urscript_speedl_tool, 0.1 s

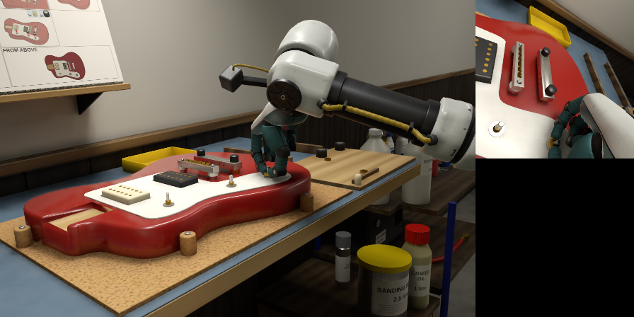R 45 206 704, 0 100 0, -31 0 95, 2, tips 15 34 106, 20 57 108, 6 45 70, -10 42 62, -22 41 56. Base. Camera 258, -1 24 97, 100 4 0

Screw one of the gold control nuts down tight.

speedl(in_tool([0.000, 0.000, 0.000, 0.00, 0.00, 0.00]), a=5)
rq_move(255)
set_thumb([0.000, 0.000, 0.000])
set_index([-0.008, -0.003, 0.010])
set_middle([0.000, 0.000, 0.000])
set_ring([0.000, 0.000, 0.000])
set_little([0.000, 0.000, 0.000])
set_base([0.000, 0.000, 0.00])
